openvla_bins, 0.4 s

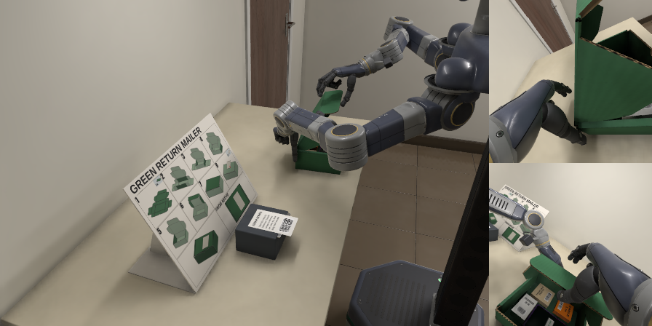R 296 -221 1344, -39 87 28, -92 -37 -13, 70, tips 15 4 125, 24 89 126, 6 89 125, -10 40 66, -21 39 60. L 169 -49 1406, 16 79 59, 7 58 -81, 95, tips 15 8 124, 24 -102 125, 6 -102 126, -10 -40 66, -22 -39 60. Base. Camera 742, -2 -86 -51

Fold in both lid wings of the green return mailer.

127 127 127 128 128 128 187 128 128 128 128 128 128 128 128 128 128 128 128 128 128 128 128 128 128 128 128 128 251 128 128 128 128 128 128 128 128 128 128 128 128 128 128 128 128 128 128
